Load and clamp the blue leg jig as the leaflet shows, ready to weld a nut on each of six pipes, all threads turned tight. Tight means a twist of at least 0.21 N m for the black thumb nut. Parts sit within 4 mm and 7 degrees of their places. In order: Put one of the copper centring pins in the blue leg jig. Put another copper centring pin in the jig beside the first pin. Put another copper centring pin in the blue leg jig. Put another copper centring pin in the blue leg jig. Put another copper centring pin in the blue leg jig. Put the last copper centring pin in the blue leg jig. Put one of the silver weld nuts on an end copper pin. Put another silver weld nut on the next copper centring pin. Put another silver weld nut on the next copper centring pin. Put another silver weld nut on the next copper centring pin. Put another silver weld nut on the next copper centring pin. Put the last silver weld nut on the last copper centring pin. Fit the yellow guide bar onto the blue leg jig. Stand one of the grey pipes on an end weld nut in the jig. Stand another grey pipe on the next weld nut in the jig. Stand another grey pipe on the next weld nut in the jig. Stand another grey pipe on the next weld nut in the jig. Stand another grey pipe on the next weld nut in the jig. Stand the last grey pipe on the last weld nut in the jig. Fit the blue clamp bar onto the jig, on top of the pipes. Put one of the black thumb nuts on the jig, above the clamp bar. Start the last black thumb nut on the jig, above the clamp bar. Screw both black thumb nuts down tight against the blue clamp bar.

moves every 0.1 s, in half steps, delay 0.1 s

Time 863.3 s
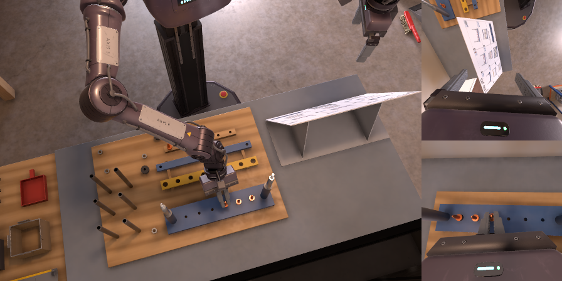C566 R500789315521582446407500464008e427680354 L586689400500600500505500600110e577612476

hold
R497502503
R497506503
R499506502
R499508502
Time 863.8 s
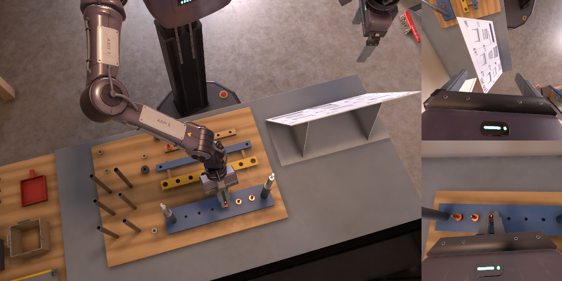C566 R500790315521582446407500464008e427680354 L586689400500600500505500600110e577612475

R498508501
R498508501
R498508501
R498506501
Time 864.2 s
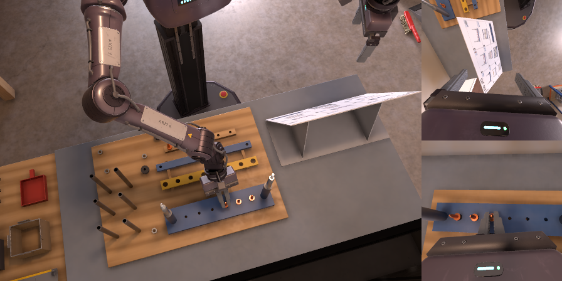C566 R500792315521582446407500464008e428682355 L586690400500600500505500600110e577612475

R498504501
R498504501501500498510
R498502501
hold
